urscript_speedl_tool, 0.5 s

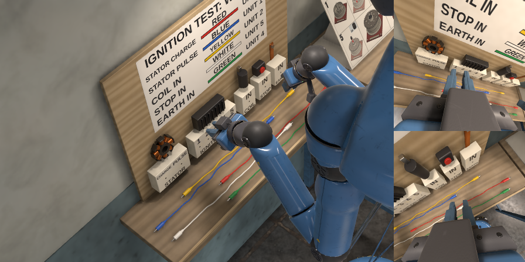R 124 1350 1324, -27 86 42, 90 6 44, 18. L -110 1277 1105, -53 57 63, 65 -21 73, 17. Base. Camera 2397, -9 75 65, 99 12 0

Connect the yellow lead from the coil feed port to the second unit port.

speedl(in_tool([0.035, 0.041, 0.067, -0.23, -0.08, 0.49]), a=5) # right
rq_move(206) # right
speedl(in_tool([-0.039, -0.070, 0.076, 0.46, -0.16, -0.54]), a=5) # left
rq_move(208) # left
set_base([0.000, 0.000, 0.000])
